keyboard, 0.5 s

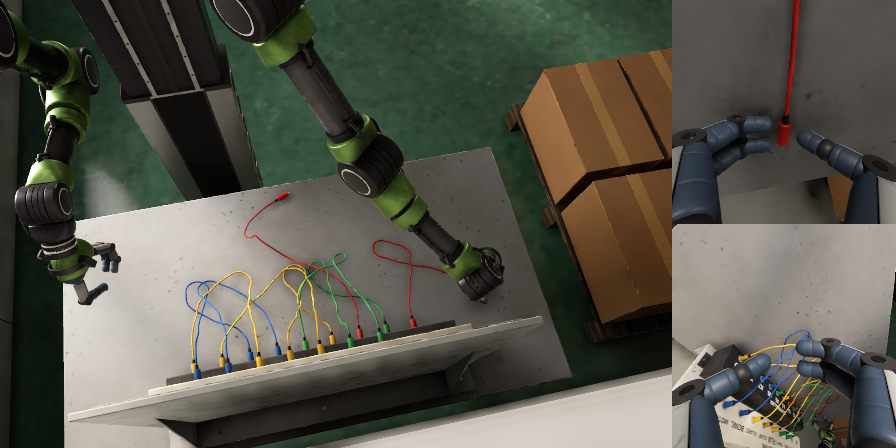R -485 1090 316, 25 97 -4, 15 1 99, 24, tips 0 -21 129, 12 20 131, -12 20 130. L 379 1291 363, 21 97 -8, 34 0 94, 24, tips 0 21 130, 12 -20 130, -12 -20 130. Base. Camera 2153, 0 93 38, 100 0 0

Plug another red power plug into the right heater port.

L> a1 f7
